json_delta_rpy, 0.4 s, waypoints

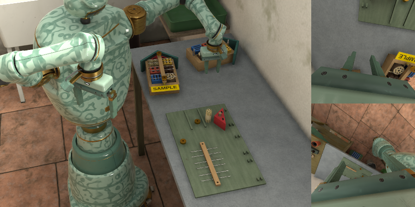R 440 -261 456, -1 0 -100, -96 -26 1, 110. L 328 459 134, -1 1 -100, -61 -79 0, 42. Base. Camera 1196 -760 1262, -53 52 -67, 71 70 -2

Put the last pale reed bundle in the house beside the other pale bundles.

{"right": {"position": {"x": 0.3, "y": -0.1, "z": -0.2}}, "left": {"position": {"x": 93.1, "y": -132.7, "z": -5.3}, "rotation": {"roll": -0.2, "pitch": -0.2, "yaw": 15.3}}, "base": {"forward": 0.1, "left": -0.1, "turn_left": 0.0}}
